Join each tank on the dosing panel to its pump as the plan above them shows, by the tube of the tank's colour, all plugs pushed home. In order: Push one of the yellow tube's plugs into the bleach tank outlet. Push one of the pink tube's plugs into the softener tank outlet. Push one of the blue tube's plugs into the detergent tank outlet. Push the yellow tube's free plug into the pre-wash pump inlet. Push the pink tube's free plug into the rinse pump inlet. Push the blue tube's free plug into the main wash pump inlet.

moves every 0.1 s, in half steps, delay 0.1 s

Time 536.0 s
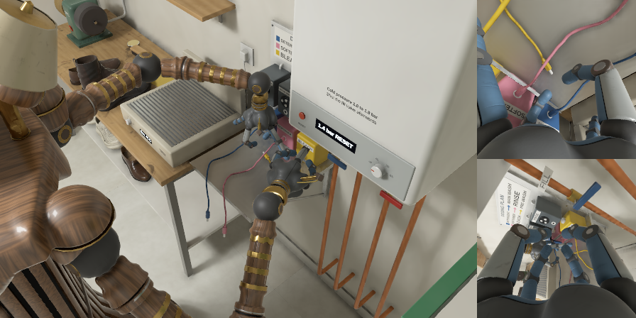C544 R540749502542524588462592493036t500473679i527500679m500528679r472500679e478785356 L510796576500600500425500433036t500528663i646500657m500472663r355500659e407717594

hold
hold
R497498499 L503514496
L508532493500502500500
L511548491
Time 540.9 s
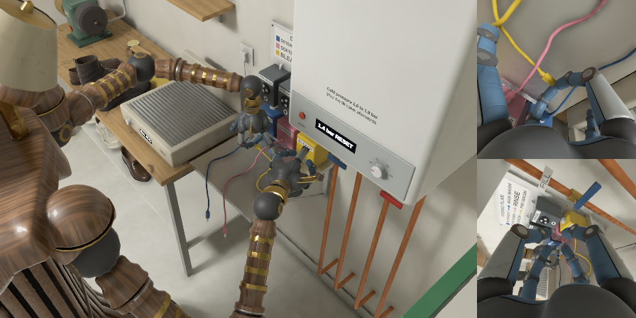C544 R540749502542524588462592493036t500473679i527500679m500528679r472500679e478785356 L501797574501600500424501435000t500510663i628500670m500490663r372500671e399718598

L451440490498486501500t500486488m500521482
L452442483498474501500m500522481
L449444473499460503500m500522480
L447444465499448503500t500485487m500523480e474484510
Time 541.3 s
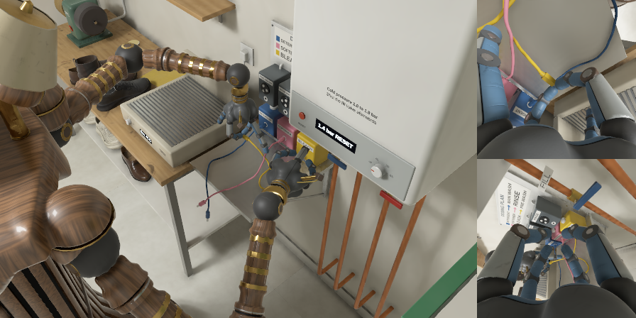C544 R540749502542524588462592493036t500473679i527500679m500528679r472500679e478785356 L491784573501600500431501428000t500509663i627500671m500490663r373500672e390711603

L447446458498442501500
L448450456498442501500t500484486i499500501m500524478r501500500
L456460453498442501500
L466472455498442501500t500483485i498500501m500525476r502500501
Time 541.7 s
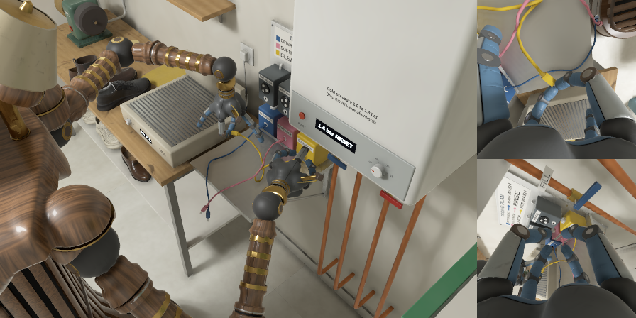C544 R540749502542524588462592493036t500473679i527500679m500528679r472500679e478785356 L481774566501600500461501408000t500509663i627500671m500490663r373500672e383706605

L476482456498442501500
L484488459500442500500t500483484i498500501m500527475r502500501
L491490459500444500500
L494490460498444501500t500482483i498500501m500528473r502500501
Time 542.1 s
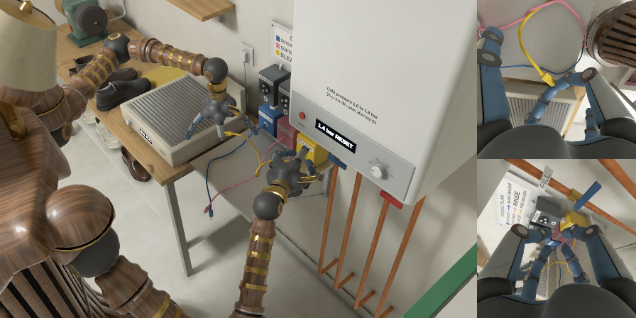C544 R540749502542524588462592493036t500473679i527500679m500528679r472500679e478785356 L474769556500600501510501400000t500509663i624500673m500490663r375500673e382703605

L496490459498442501500
L499492462500442500500t500481482i498500501m500529471r502500501e523502492
Re499506507 L502492462499444498500
L504490466499444498500t500480481i498500501m500530470r502500501e526494490
